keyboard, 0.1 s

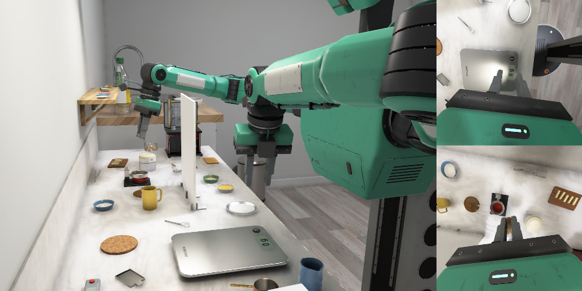R -258 251 1209, -21 97 -14, -55 0 84, 11. L 87 248 738, -4 97 25, 99 1 11, 30. Base. Camera 405, 0 23 97, 100 -1 0

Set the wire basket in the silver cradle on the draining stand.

R> a6 f9 s15 e1 x3
